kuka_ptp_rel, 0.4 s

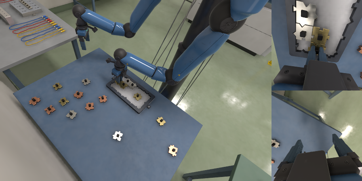R joints 20 19 95 0 -114 6, 512 -370 127, 0 0 -100, -44 -90 0, 94. L joints -42 6 97 0 -102 158, 370 -48 37, 0 0 -100, 90 43 0, 13. Torso joints 762. Base. Camera 594 519 791, -32 -48 -81, -91 40 12

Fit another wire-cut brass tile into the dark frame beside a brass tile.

R: PTP_REL {A1 -0.02, A2 0.03, A3 -0.06, A4 -0.01, A5 0.02, A6 0.02}
L: PTP_REL {A1 -0.09, A2 0.35, A3 -0.82, A4 -0.27, A5 -0.02, A6 0.04}
L: GRIP(27.6)
